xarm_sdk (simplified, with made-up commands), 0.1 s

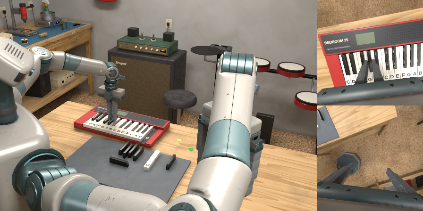R 387 -479 1273, 0 0 -100, 0 -100 0, 128. L 681 485 918, 0 0 -100, 45 -90 0, 16. Base. Camera -162 -900 1776, 57 69 -44, 78 -63 2
right.set_servo_cartesian([386.9, -479.4, 1272.5, -179.9, 0.1, 0.0])
right.set_gripper_position(850)
left.set_servo_cartesian([681.1, 484.6, 917.9, -180.0, -0.2, 26.5])
left.set_gripper_position(106)
base.move(0.0, 0.0, 0.0)

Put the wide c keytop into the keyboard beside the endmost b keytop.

right.set_servo_cartesian([387.3, -479.1, 1272.5, -179.9, 0.1, 0.0])
left.set_servo_cartesian([681.6, 481.5, 941.7, -180.0, -0.1, 26.4])
left.set_gripper_position(225)
base.move(0.0, 0.1, 0.0)
